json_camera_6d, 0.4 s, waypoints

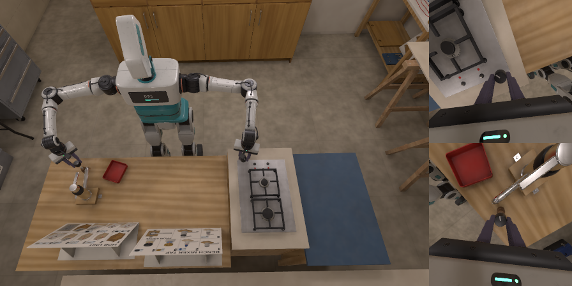R -825 120 1452, 0 48 88, -69 63 -34, 33. L 170 87 1410, 0 47 89, -97 -21 11, 34. Base. Camera 2258, -2 -47 -88
{"right": {"position": [-0.825, 0.120, 1.452], "rotation": [0.720, 0.610, -0.332, -0.694, 0.634, -0.341], "gripper": 0.033}, "left": {"position": [0.170, 0.087, 1.410], "rotation": [-0.239, 0.859, -0.452, -0.971, -0.211, 0.112], "gripper": 0.034}, "base": [0.000, 0.000, 0.000]}

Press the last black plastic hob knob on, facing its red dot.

{"right": {"position": [-0.717, 0.100, 1.422], "rotation": [0.721, 0.608, -0.333, -0.693, 0.642, -0.328], "gripper": 0.023}, "left": {"position": [0.282, 0.092, 1.410], "rotation": [-0.592, 0.715, -0.373, -0.806, -0.516, 0.289], "gripper": 0.000}, "base": [0.000, 0.000, 0.000]}
